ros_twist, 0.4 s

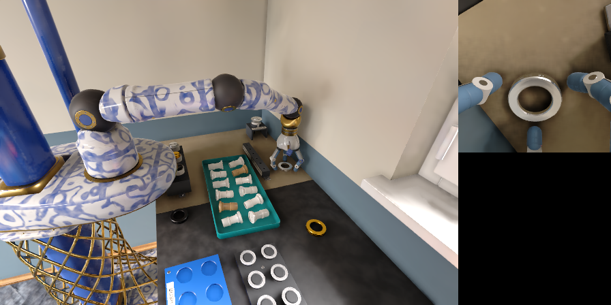R 656 156 797, 1 0 -100, -68 73 0, 76, tips 0 -46 147, 40 23 146, -40 23 146. Base. Camera 330 -597 1354, 10 84 -53, 99 -13 -3

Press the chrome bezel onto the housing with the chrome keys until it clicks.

twist: {linear: {x: 0.000, y: 0.000, z: -0.002}, angular: {x: 0.00, y: 0.00, z: 0.00}}
gripper: {position: 0.067}
thumb: {thumb_x: 0.000, thumb_y: 0.013, thumb_z: 0.000}
index: {index_x: -0.009, index_y: -0.007, index_z: 0.000}
middle: {middle_x: 0.011, middle_y: -0.005, middle_z: 0.000}
cmd_vel: {linear: {x: 0.000, y: 0.000}, angular: {z: 0.000}}
